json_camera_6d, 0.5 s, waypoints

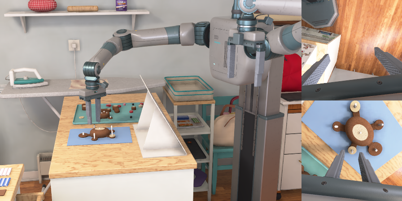R -280 99 2033, 0 96 28, -72 20 -67, 40. L 322 -76 1428, 1 96 29, 48 25 -84, 128. Base. Camera 736, -1 -96 -29
{"right": {"position": [-0.280, 0.099, 2.033], "rotation": [0.697, 0.202, -0.688, -0.717, 0.200, -0.668], "gripper": 0.040}, "left": {"position": [0.322, -0.076, 1.428], "rotation": [0.875, -0.145, 0.462, 0.484, 0.250, -0.838], "gripper": 0.128}, "base": [0.000, 0.000, 0.000]}

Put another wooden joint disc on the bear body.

{"right": {"position": [-0.362, 0.038, 2.191], "rotation": [0.242, 0.276, -0.930, -0.970, 0.072, -0.231], "gripper": 0.040}, "left": {"position": [0.322, -0.077, 1.429], "rotation": [0.875, -0.144, 0.463, 0.485, 0.249, -0.838], "gripper": 0.128}, "base": [0.000, 0.000, 0.000]}
